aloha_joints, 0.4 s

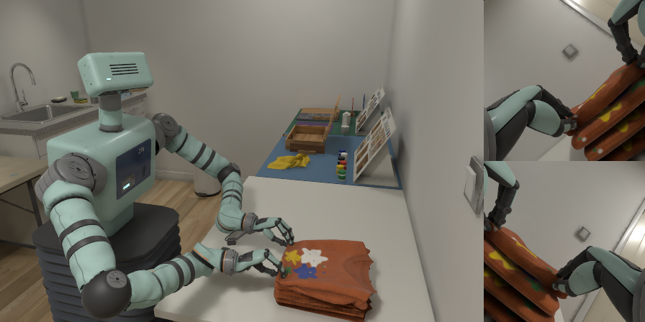R joints 56 48 -78 110 -13 -83 134, 569 -109 89, 77 15 -62, 63 1 78, 1, tips 14 30 105, 18 43 106, 3 43 107. L joints 50 32 -68 104 -15 -84 121, 568 36 88, 78 -12 -62, -62 0 -78, 0, tips 14 -29 105, 18 -42 106, 3 -40 107. Torso joints 225. Base. Camera 709 -875 690, -27 89 -35, 96 28 -3
[0.881, 0.562, -1.184, 1.807, -0.268, -1.466, 2.114, 0.00, 0.014, -0.029, 0.105, 0.018, -0.042, 0.106, 0.003, -0.040, 0.107, 0.983, 0.844, -1.354, 1.923, -0.221, -1.445, 2.338, 0.01, 0.014, 0.030, 0.105, 0.018, 0.043, 0.106, 0.003, 0.043, 0.107, 0.225, 0.000, 0.000, 0.000]

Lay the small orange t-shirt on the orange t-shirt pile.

[0.856, 0.563, -1.191, 1.823, -0.297, -1.479, 2.124, 0.00, 0.017, -0.061, 0.089, 0.015, -0.022, 0.094, 0.005, -0.028, 0.099, 0.954, 0.840, -1.357, 1.935, -0.256, -1.466, 2.348, 0.00, 0.017, 0.062, 0.089, 0.016, 0.021, 0.094, 0.004, 0.032, 0.099, 0.225, 0.000, 0.000, 0.000]
